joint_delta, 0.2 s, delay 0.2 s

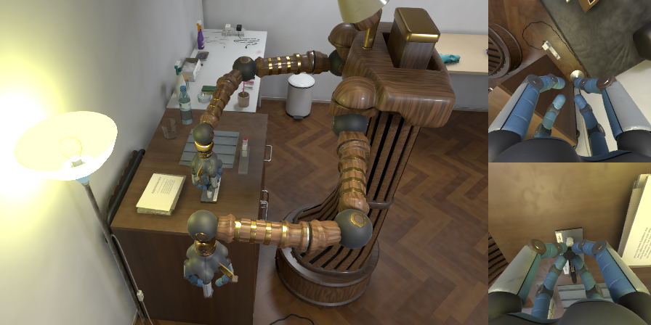R joints -11 91 -102 71 96 -79 130, 621 279 930, -1 -1 -100, 65 -76 0, 20, tips 0 -20 179, 19 0 179, 0 19 178, -20 -1 179. L joints 93 84 -81 88 83 -98 -87, 502 780 1017, 0 0 -100, -17 99 0, 33, tips 0 26 179, 26 0 179, 0 -26 178, -27 0 179. Torso joints 314. Base. Camera 311 1361 2062, 10 -74 -67, -99 -14 0

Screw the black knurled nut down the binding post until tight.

R500512490503513505798485t500504498i492500496m500493497r507499497 L500507499500507501501501t500500500i500500500m500500500r500500500 T495 B500500500
